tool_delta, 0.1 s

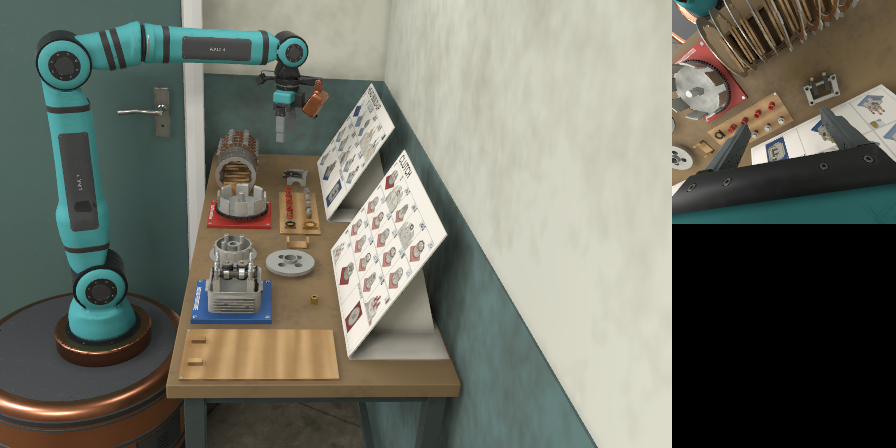R -96 605 1807, 0 100 -1, 22 1 98, 97. Camera 776, 3 44 90, 100 -7 0

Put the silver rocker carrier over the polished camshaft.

R508571523499500481500
